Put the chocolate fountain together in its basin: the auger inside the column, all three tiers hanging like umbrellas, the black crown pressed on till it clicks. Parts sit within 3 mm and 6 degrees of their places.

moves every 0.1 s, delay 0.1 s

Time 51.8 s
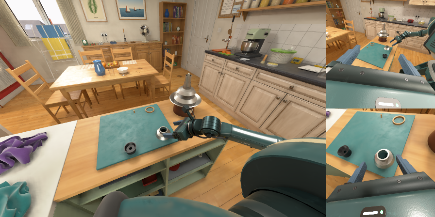C538 R507605341436560548560500580084e611577285 L387539275571517569567518428110e380582193 E478538

R491511509500500500494
R487515513
R486516514500500500495
R486516513
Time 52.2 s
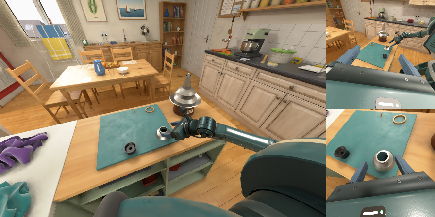C538 R504609345436560548560500580078e607582286 L387539275571517569567518428110e380582193 E478538

R487515512500500500497
R491511509
R494507505
R497503502
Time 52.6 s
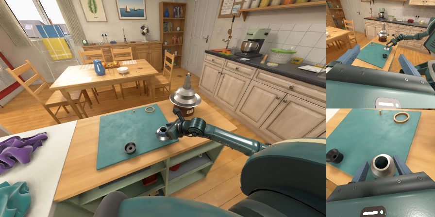C538 R498615350436560548560500580070e601588288 L387539275571517569567518428110e380582193 E478538

hold
hold
R500500500500500500465
hold
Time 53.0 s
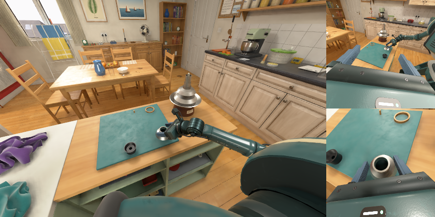C538 R498616351436560548560500580070e600589289 L387539275571517569567518428110e380582193 E478538

hold
hold
hold
hold
